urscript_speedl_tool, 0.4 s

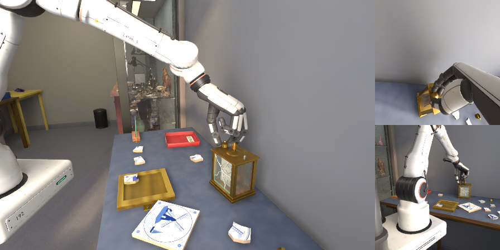R 121 241 600, 0 100 0, 97 0 -22, 16, tips 21 47 177, 34 84 178, 9 86 178, -14 57 94, -30 56 84. Base. Camera 398, 0 30 96, 100 1 0

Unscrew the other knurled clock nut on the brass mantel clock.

speedl(in_tool([0.000, 0.000, 0.002, 0.01, 0.01, -0.57]), a=5)
rq_move(255)
set_thumb([0.003, 0.014, -0.005])
set_index([-0.002, -0.004, -0.003])
set_middle([-0.002, -0.012, -0.001])
set_ring([0.000, 0.000, -0.010])
set_little([0.000, 0.000, -0.010])
set_base([0.000, 0.000, 0.000])
